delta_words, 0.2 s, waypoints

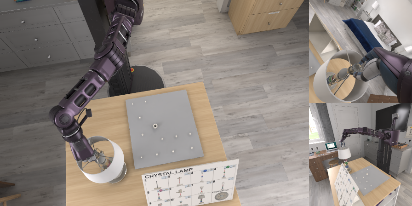R -254 833 185, 0 100 0, 49 0 -87, 13, tips 13 21 104, 12 58 105, 6 36 62, -9 33 55, -18 33 50. Base. Camera 1248, -3 91 42, 100 3 0

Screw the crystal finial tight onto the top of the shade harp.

R right 1 cw 11 close 2t500503500i501496500m500500500r500500500l500500500 B500500500
